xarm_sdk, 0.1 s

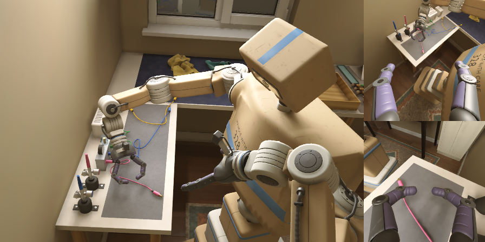R 437 -166 72, -19 78 -59, 97 24 0, 28, tips 0 -23 130, 0 22 131. L 274 88 387, 24 -66 -71, -84 -50 18, 126, tips 0 75 146, 0 -74 147. Base. Camera 495 551 945, -24 -74 -63, -96 26 6
right.set_servo_cartesian([436.6, -165.6, 72.3, -180.0, -53.6, 103.9])
right.set_gripper_position(189)
right.move_thumb(0.0, -22.6, 129.7)
right.move_index(0.0, 22.1, 130.6)
left.set_servo_cartesian([273.8, 87.7, 387.1, 165.7, -42.6, -49.4])
left.set_gripper_position(850)
left.move_thumb(0.0, 74.6, 146.0)
left.move_index(0.0, -74.1, 146.5)
base.move(0.0, 0.0, 0.0)

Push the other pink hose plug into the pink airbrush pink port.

right.set_servo_cartesian([430.5, -165.3, 75.6, -180.7, -53.5, 104.5])
right.set_gripper_position(190)
right.move_index(0.0, 22.6, 130.6)
left.set_servo_cartesian([265.0, 88.2, 389.2, 166.3, -43.0, -49.8])
base.move(-41.8, 1.7, -0.1)
